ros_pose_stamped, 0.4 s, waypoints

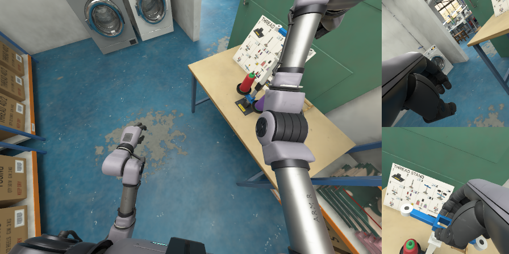R 742 -277 457, 27 21 -94, 62 -78 0, 20, tips 15 29 124, 22 64 125, 5 64 125, -12 42 56, -28 39 51. L 408 291 120, 43 6 -90, -90 -4 -43, 25, tips 15 -27 124, 22 -67 125, 5 -67 125, -11 -40 66, -27 -38 59. Base. Head 9 67. Camera 218 9 739, 39 6 -92, 16 -99 0
right_pose: {position: {x: 0.7417, y: -0.2774, z: 0.4574}, orientation: {x: -0.931, y: -0.323, z: -0.162, w: 0.056}}
right_gripper: {position: 0.0199}
right_thumb: {thumb_x: 0.0151, thumb_y: 0.0290, thumb_z: 0.1241}
right_index: {index_x: 0.0220, index_y: 0.0641, index_z: 0.1250}
right_middle: {middle_x: 0.0050, middle_y: 0.0637, middle_z: 0.1252}
right_ring: {ring_x: -0.0117, ring_y: 0.0422, ring_z: 0.0558}
right_little: {little_x: -0.0276, little_y: 0.0395, little_z: 0.0509}
left_pose: {position: {x: 0.4084, y: 0.2910, z: 0.1196}, orientation: {x: -0.708, y: 0.671, z: -0.138, w: 0.171}}
left_gripper: {position: 0.0247}
left_thumb: {thumb_x: 0.0145, thumb_y: -0.0270, thumb_z: 0.1242}
left_index: {index_x: 0.0222, index_y: -0.0668, index_z: 0.1253}
left_middle: {middle_x: 0.0050, middle_y: -0.0665, middle_z: 0.1254}
left_ring: {ring_x: -0.0113, ring_y: -0.0402, ring_z: 0.0662}
left_little: {little_x: -0.0270, little_y: -0.0376, little_z: 0.0592}
base: {forward: 0.0000, left: 0.0000, turn_left: 0.000}
head: {pan: 0.160, tilt: 1.163}

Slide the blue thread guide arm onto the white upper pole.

right_pose: {position: {x: 0.7419, y: -0.2789, z: 0.4432}, orientation: {x: -0.932, y: -0.319, z: -0.162, w: 0.055}}
right_gripper: {position: 0.0054}
right_thumb: {thumb_x: 0.0182, thumb_y: 0.0589, thumb_z: 0.1117}
right_index: {index_x: 0.0210, index_y: 0.0483, index_z: 0.1195}
right_middle: {middle_x: 0.0050, middle_y: 0.0480, middle_z: 0.1190}
right_ring: {ring_x: -0.0115, ring_y: 0.0414, ring_z: 0.0563}
right_little: {little_x: -0.0274, little_y: 0.0396, little_z: 0.0509}
left_pose: {position: {x: 0.4085, y: 0.2907, z: 0.1199}, orientation: {x: -0.708, y: 0.671, z: -0.138, w: 0.171}}
left_gripper: {position: 0.0245}
left_thumb: {thumb_x: 0.0146, thumb_y: -0.0269, thumb_z: 0.1242}
left_index: {index_x: 0.0219, index_y: -0.0668, index_z: 0.1253}
left_middle: {middle_x: 0.0050, middle_y: -0.0666, middle_z: 0.1253}
left_ring: {ring_x: -0.0116, ring_y: -0.0408, ring_z: 0.0656}
left_little: {little_x: -0.0271, little_y: -0.0375, little_z: 0.0593}
base: {forward: 0.0001, left: -0.0001, turn_left: 0.000}
